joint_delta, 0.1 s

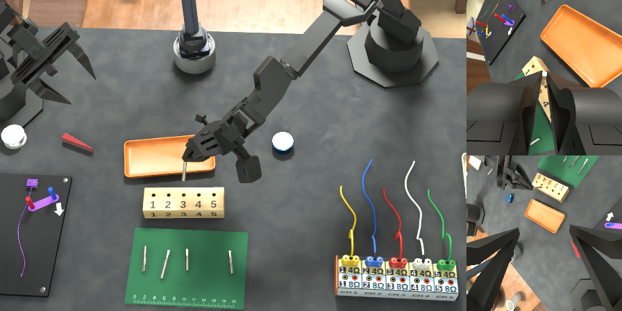R joints 39 -29 113 17 66 -169, 263 -233 279, 21 52 -83, 47 -80 -38, 66. L joints 51 29 79 39 45 63, 354 -42 115, -4 -67 -74, -57 62 -53, 5. Camera 1202 -11 1475, -53 4 -85, 13 99 -3

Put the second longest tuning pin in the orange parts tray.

L519490522491474364496
